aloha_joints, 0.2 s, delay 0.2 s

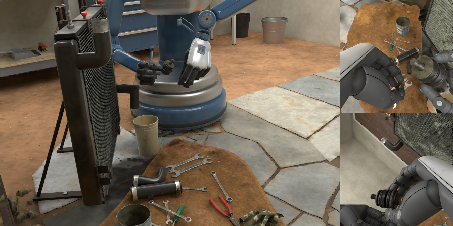R joints 2 20 -50 99 71 31 23, 609 89 485, 48 87 8, 84 -49 24, 43, tips 21 34 176, 33 99 177, 8 98 178, -14 61 79, -31 59 72. L joints 84 55 -118 119 44 -45 112, 598 172 436, -19 -47 -86, -91 -25 34, 13, tips 22 -51 176, 34 -85 177, 8 -86 177, -14 -61 80, -31 -59 72. Torso joints 35. Camera 2071 504 942, -88 -24 -40, -24 97 -6
[1.466, 0.964, -2.058, 2.085, 0.771, -0.790, 1.956, 0.10, 0.022, -0.051, 0.176, 0.034, -0.085, 0.177, 0.008, -0.086, 0.177, -0.014, -0.061, 0.080, -0.031, -0.059, 0.072, 0.043, 0.353, -0.879, 1.735, 1.240, 0.543, 0.405, 0.32, 0.021, 0.034, 0.176, 0.033, 0.099, 0.177, 0.008, 0.098, 0.178, -0.014, 0.061, 0.079, -0.031, 0.059, 0.072, 0.035]

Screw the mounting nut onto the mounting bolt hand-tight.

[1.624, 1.052, -2.016, 2.118, 1.107, -0.836, 1.912, 0.00, 0.022, -0.065, 0.171, 0.033, -0.080, 0.176, 0.008, -0.077, 0.174, -0.014, -0.061, 0.080, -0.030, -0.059, 0.072, 0.044, 0.353, -0.879, 1.734, 1.240, 0.544, 0.407, 0.21, 0.027, 0.074, 0.163, 0.030, 0.076, 0.171, 0.008, 0.081, 0.172, -0.014, 0.061, 0.079, -0.030, 0.059, 0.073, 0.036]
